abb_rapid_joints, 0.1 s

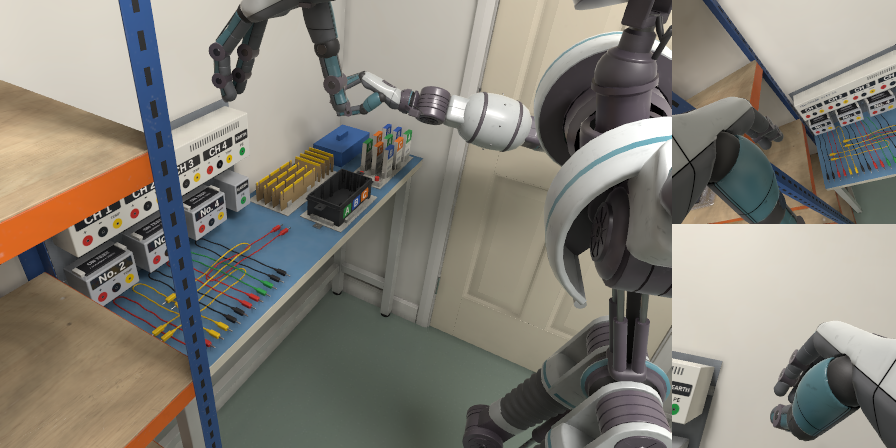R joints -15 52 30 122 8 -15 70, 604 -540 1117, 82 17 -55, 58 -29 76, 12, tips 21 42 153, 30 74 155, 6 75 154. L joints 13 141 36 130 112 -56 65, 495 152 1416, 0 0 -100, -100 0 0, 119, tips 21 14 152, 30 -130 154, 6 -130 154. Torso joints 525. Base. Camera 273 730 1651, 20 -79 -58, -96 -28 4
T_ROB_R: MoveAbsJ [-15.3,52.4,30.4,121.9,8.3,-15.0,69.5], vmax, fine, tool0;
T_ROB_R: g_MoveTo 12.5;
T_ROB_R: Set_thumb [21.4,41.7,153.3];
T_ROB_R: Set_index [29.7,74.3,154.6];
T_ROB_R: Set_middle [5.9,74.8,154.4];
T_ROB_L: MoveAbsJ [13.0,140.8,35.7,129.6,111.6,-55.7,65.4], vmax, fine, tool0;
T_ROB_L: g_MoveTo 119.0;
T_ROB_L: Set_thumb [21.4,13.5,151.9];
T_ROB_L: Set_index [30.0,-129.6,153.6];
T_ROB_L: Set_middle [5.8,-130.1,154.5];
Set_torso [524.6];
Set_base [0.0,0.0,0.0];

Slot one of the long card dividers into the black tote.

T_ROB_R: MoveAbsJ [-16.6,52.6,31.0,122.2,9.0,-17.8,69.7], vmax, fine, tool0;
T_ROB_R: Set_thumb [21.5,41.7,153.3];
T_ROB_R: Set_index [29.7,74.8,154.8];
T_ROB_R: Set_middle [5.9,75.1,154.6];
Set_base [0.1,-0.3,0.0];
